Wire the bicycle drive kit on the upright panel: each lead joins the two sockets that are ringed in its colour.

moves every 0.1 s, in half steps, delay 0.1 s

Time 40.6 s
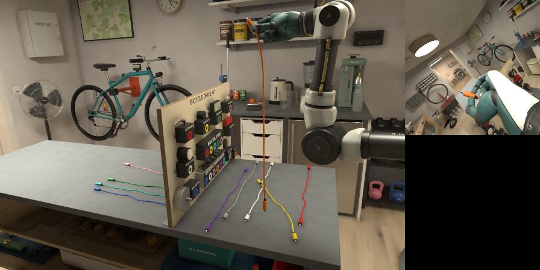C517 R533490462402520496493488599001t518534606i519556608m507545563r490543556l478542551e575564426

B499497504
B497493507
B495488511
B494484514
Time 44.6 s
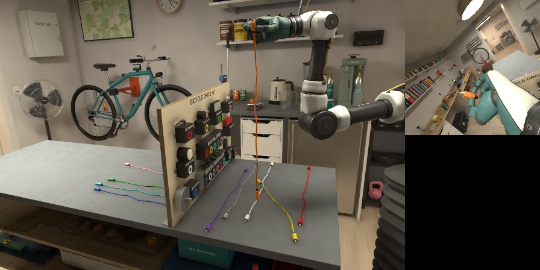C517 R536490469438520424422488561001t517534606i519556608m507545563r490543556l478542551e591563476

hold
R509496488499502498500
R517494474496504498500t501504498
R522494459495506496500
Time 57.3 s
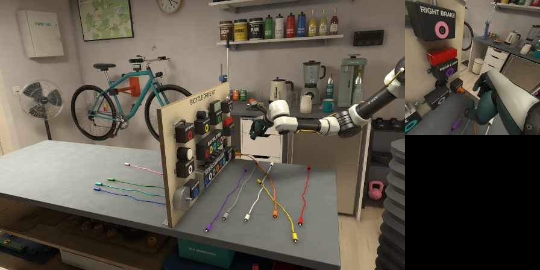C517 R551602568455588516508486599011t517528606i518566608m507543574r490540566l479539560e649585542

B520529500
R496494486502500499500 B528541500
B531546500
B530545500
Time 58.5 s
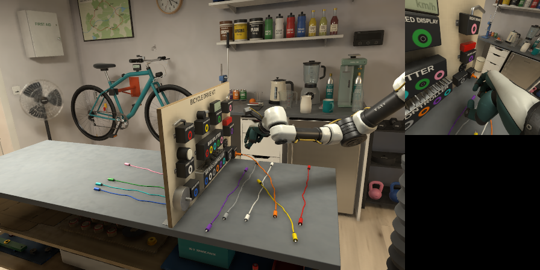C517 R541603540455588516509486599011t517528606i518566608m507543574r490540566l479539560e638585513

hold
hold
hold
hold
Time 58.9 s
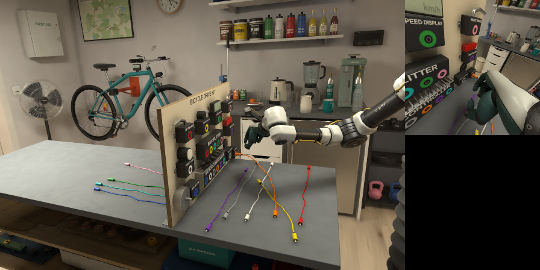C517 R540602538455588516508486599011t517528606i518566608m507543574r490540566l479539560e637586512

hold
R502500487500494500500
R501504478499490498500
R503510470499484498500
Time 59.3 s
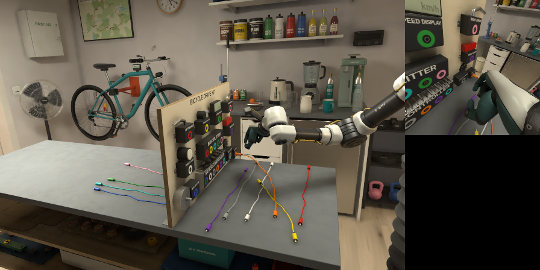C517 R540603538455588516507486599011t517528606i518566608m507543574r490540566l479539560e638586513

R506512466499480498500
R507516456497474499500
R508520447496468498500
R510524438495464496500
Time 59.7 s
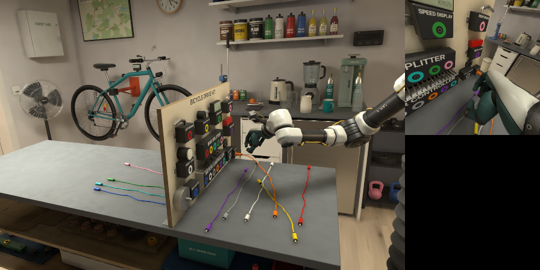C517 R541606531454588509494487599011t517528606i518566608m507543574r490540566l479539560e642586514

R512526435495462496500
R515524435496460498500
R515524435496460498500
R516522437495460496500
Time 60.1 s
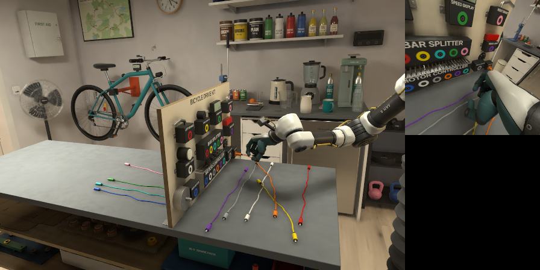C517 R543611519456590495469490595011t517528606i518566608m507543574r490540566l479539560e649587516

R517522434493460497500
R520522437495462499500
R520522437495462499500
R523520437495462499500
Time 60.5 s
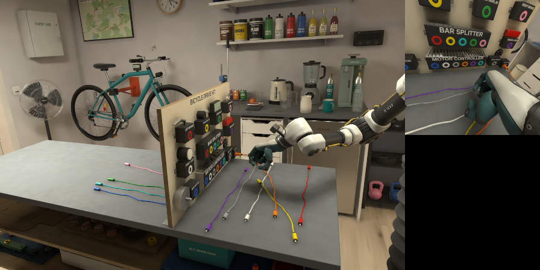C517 R547616506461590481445494583011t517528606i518566608m507543574r490540566l479539560e656585519

R523518437493460497500
R527520440495460499500
R528518441495462499500
R529518443495464499500
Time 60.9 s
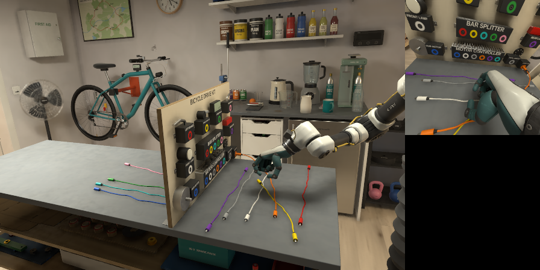C517 R552620493469589468425497566011t517528606i518566608m507543574r490540566l479539560e662583521

R528514446495466499500
R524512458496470500500
R520508467496476500500
R515504475496482500500
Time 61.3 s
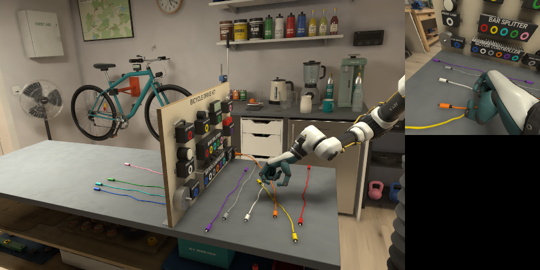C517 R558624483477588459412499547011t517528606i518566608m507543574r490540566l479539560e666582522

R511502479497488499500
R506502487498494501500
hold
hold
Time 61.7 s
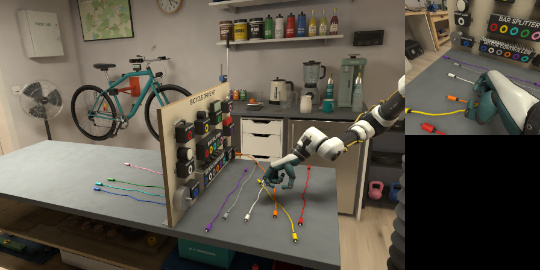C517 R560625479481587455408500539011t517528606i518566608m507543574r490540566l479539560e667581523

hold
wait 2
R496500498
hold
hold
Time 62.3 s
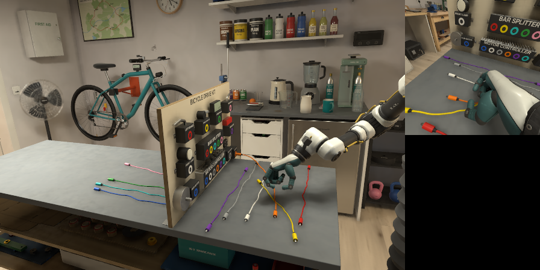C517 R560625479481587455408500539011t517528606i518566608m507543574r490540566l479539560e667581523

hold
R495506487500496500500
R490516476500492500500
R485526463500490500500
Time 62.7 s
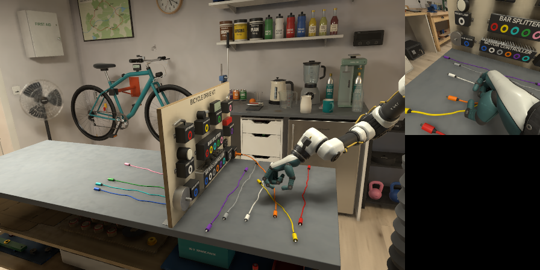C517 R560626479481587455408500538011t517528606i518566608m507543574r490540566l479539560e667583522

R482532455500490500500
R480538451500488500500
R478542452502488499500
R485540467
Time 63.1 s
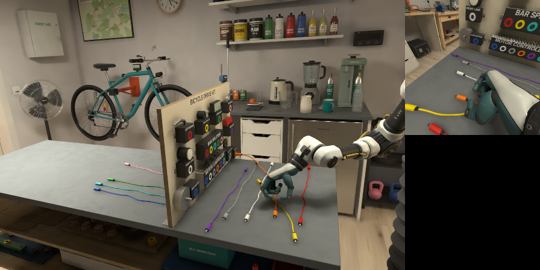C517 R557632471484587453405500531011t517528606i518566608m507543574r490540566l479539560e666596506

R492536484
R500528496
R502522499
R502516499
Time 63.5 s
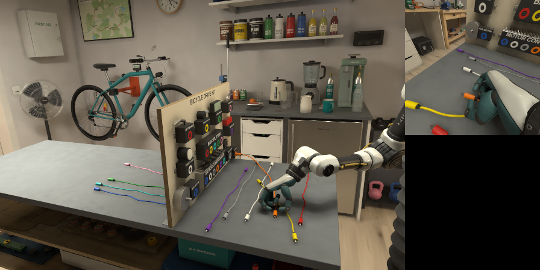C517 R555640467487587453404500528011t517528606i518566608m507543574r490540566l479539560e665602497

R499512498
hold
hold
R501502497500500500500
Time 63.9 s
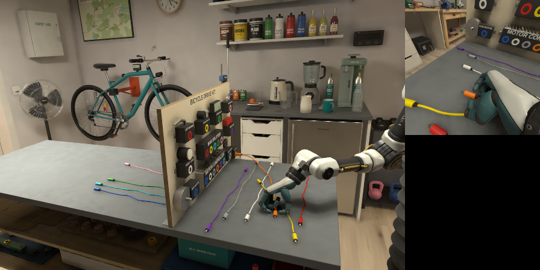C517 R555642467486587453404500528011t518528606i518566608m507543574r490540566l479539560e665603496

Rt500505500i500495500
hold
Ri501495500
Ri501495500
Ri501495500
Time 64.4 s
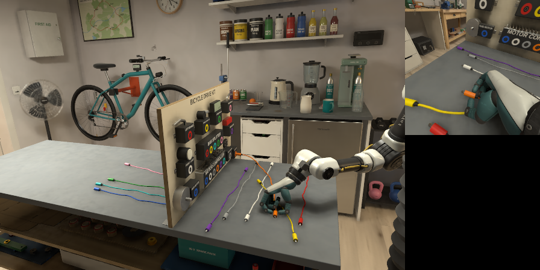C517 R555642467486587453404500528007t518531607i518562608m507543574r490540566l479539560e665602496

Rt499499500i500495500
Rt499497500i500495500
Rt499500500i500499500
Rt500504499i501498499l500500499
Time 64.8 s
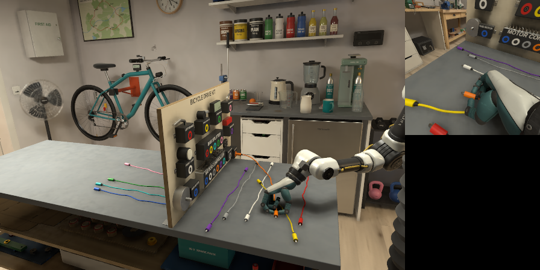C517 R555642467486587453404500528004t518531606i519556608m507543574r490540566l479539560e665603496

R502502499t500507498i501496497m500500497r500500497l500500497
Rt500508497i501494497
Rm500500497r500500497
Rm500500497r500500497l501501498
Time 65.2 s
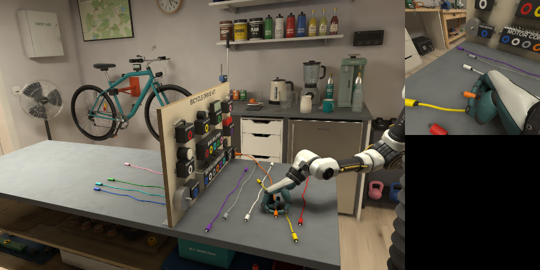C517 R555642467486587453404500528001t518533606i519556608m507543571r490540564l479539557e665603496

Rm500500497l501501498
Rt500506497i501493497m500500497r500500497l501501498
Rm500500497r500500497l500500498
hold
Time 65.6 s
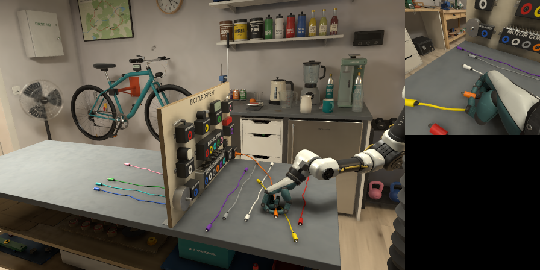C517 R555642467486587453404500528001t518534606i519556608m507543568r490540561l479540555e665603496

Rt500507497i502492496m500500497r500501498l500500498
R502494499t500510495i502489494r500501498l500501498
R502484499t500511495m500501498
R499470498t501510495i501490494r500501499
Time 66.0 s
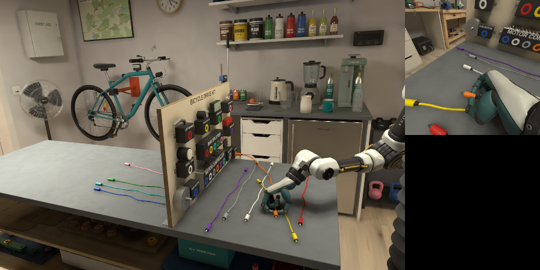C517 R555642467486587453404500528000t518534606i520556608m507543565r490541558l479541553e665602496

R499460498t501506497i499493496m500501499r499501499l500501499
R496450505499508498500t501505498i499494497m500501499
R491444512498518497500r500501499
R486446523498530497500r500502499
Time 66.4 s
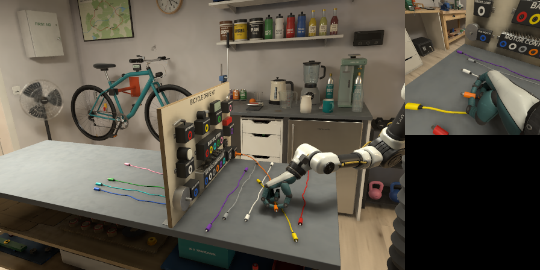C517 R555636467486587453404500530001t517534606i519556608m507545563r490542556l478542551e664601499

R485456530498536497500i500494497
R487466533500540496500
R486472534497540495500
R486476534497540495500t500506497i501493496
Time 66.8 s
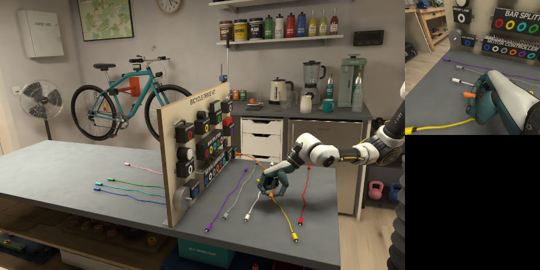C517 R552627473478587456414503550002t517534607i519556609m507545563r490543556l478542551e662600501

R488480535498540497500t500505497
R489480537498540497500
R491482536498540497500
R489482537499540498500
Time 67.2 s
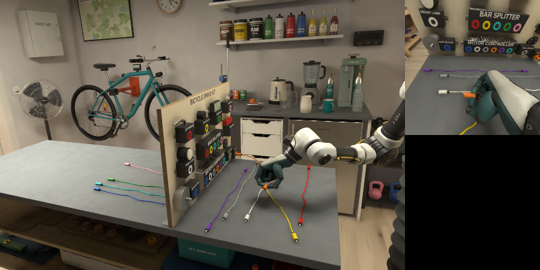C517 R549623481469587461431507572001t517534606i519556608m507545563r490543556l478542551e658600499

R491484536499540498500
R491486536498540497500
R492486537496540498500
R492488537497540499500
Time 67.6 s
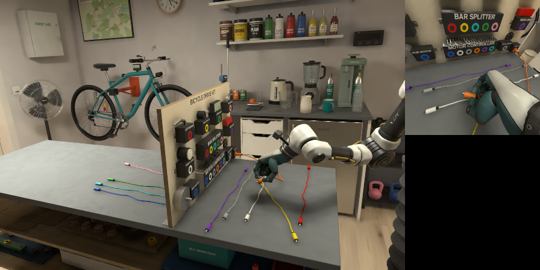C517 R547620489461587470453509588001t517534606i519556608m507545563r490543556l478542551e653601497

R492488537499542498500
R491488536499542498500
R491486536499540498500
R490488538497540499500
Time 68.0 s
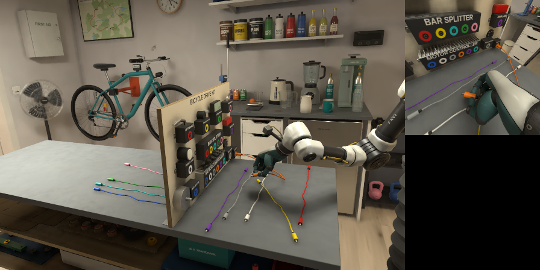C517 R545618497454587480479512597001t517534606i519556608m507545563r490543556l478542551e647601494

R490490538497540499500
R488492538499542498500t499505497
R487492536499540498500
R484494535499540498500
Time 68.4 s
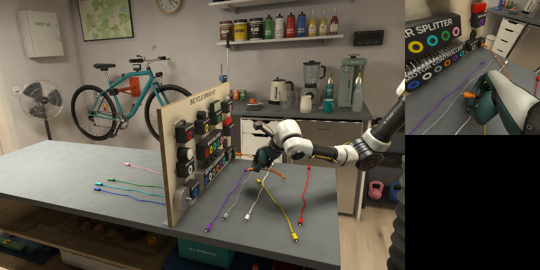C517 R542617505451587492507513599001t517534606i519556608m507545563r490543556l478542551e640600492

R481498539498540501500
R474504541498540501500
R464510545499540498500
R449522542499530498500
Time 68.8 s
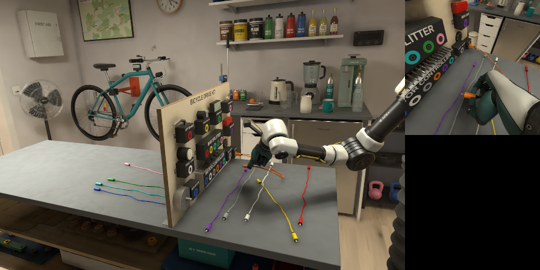C517 R538617514450587504533515593001t516534606i518556608m507545563r490543556l478542551e630597489

R439532539500518500500
R443532529t501506497i502492495
R454522521t501508496i502490494
R468512512t501509496
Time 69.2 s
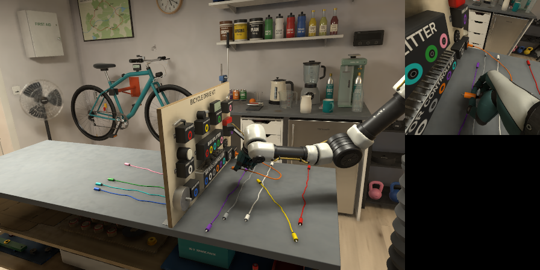C517 R527623522453587511547515587001t516534606i519556608m507545563r490543556l478542551e617592484

R477506509t501510495i502489494
R488500503t501509495i502490494
Rt500505497i501493496
R502496499t500505498i501494497
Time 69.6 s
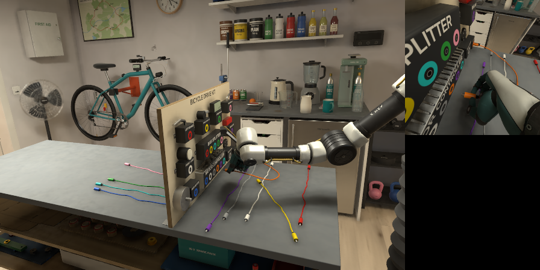C517 R522626524452587511547515587001t516534606i519555608m507545563r490543556l478542551e612588481

hold
hold
hold
hold
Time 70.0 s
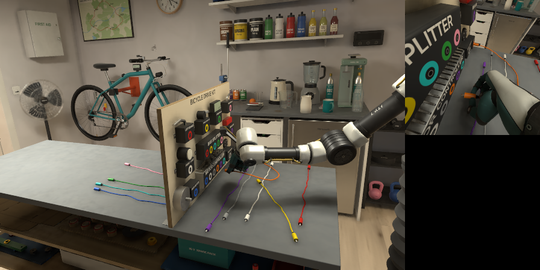C517 R521626524452587511547515587001t515534607i519556608m507545563r490543556l478542551e612588481

R504492500
hold
hold
hold
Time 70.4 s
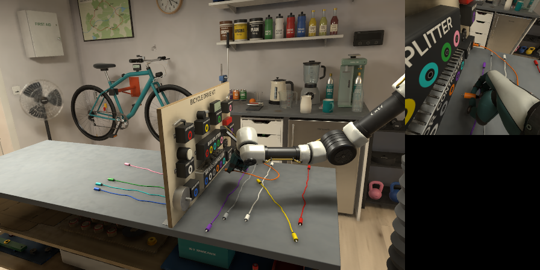C517 R522625525452587511547515587001t515534607i519556608m507545563r490543556l478542551e612588482

R495496503499512498500
R489496504499520498500
R484494505498526497500
R486496504498524497500
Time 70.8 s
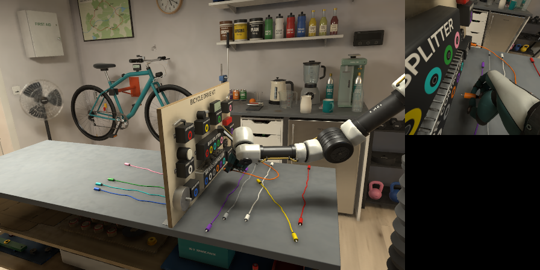C517 R520625526454588514554515583001t515534607i519556608m507545563r490543556l478542551e608585480

R486492504499516498500
R492494502
R497494502
hold
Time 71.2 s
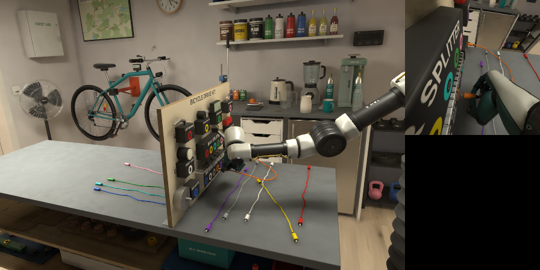C517 R517625527457588518562515577001t515534607i519556608m507545563r490543556l478542551e600578476

hold
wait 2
R502496499500498500500
R497496502
R493494504
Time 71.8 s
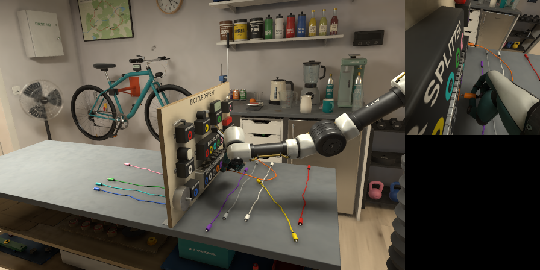C517 R517625527457588517561515578001t515534607i519556608m507545563r490543556l478542551e600577476

R490494503
R492496502
Rt502505497i501493496
Rt503506497i502492496
